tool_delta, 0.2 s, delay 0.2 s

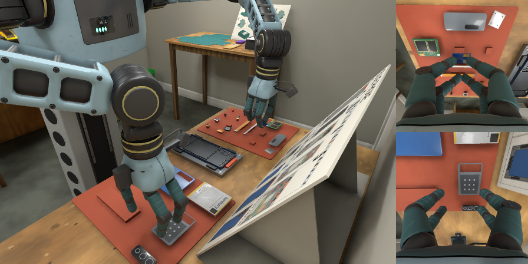R -83 342 303, 0 100 1, 75 0 -66, 61, tips 19 -39 131, 19 39 131, -19 39 131, -19 -39 131. L 173 349 658, -6 100 6, -64 0 -77, 16, tips 19 15 131, 19 -17 131, -19 -6 130, -19 6 130. Base. Camera 405, -1 51 86, 100 2 0

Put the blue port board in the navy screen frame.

R500500500500500500501t500500500i500501500r500500500 L432579491507503499485t500496498i500506498m500504498r500496498 B500500500
